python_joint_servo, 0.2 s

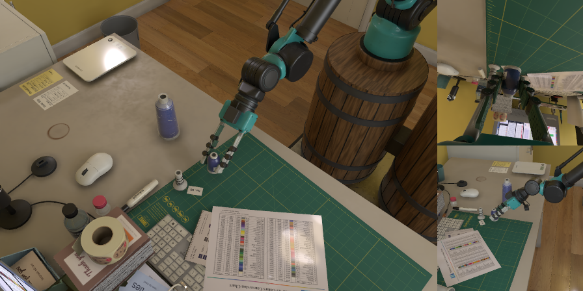R joints -82 40 138 14 43 -19, 289 793 68, -6 74 -67, -100 -8 0, 35. Camera -102 1187 834, 43 -45 -78, -73 -69 0
arm.servo_j([-1.425, 0.692, 2.406, 0.244, 0.759, -0.331])
arm.gripper.move(0.035)

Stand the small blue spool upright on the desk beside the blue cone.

arm.servo_j([-1.408, 0.675, 2.409, 0.234, 0.757, -0.316])
arm.gripper.move(0.031)
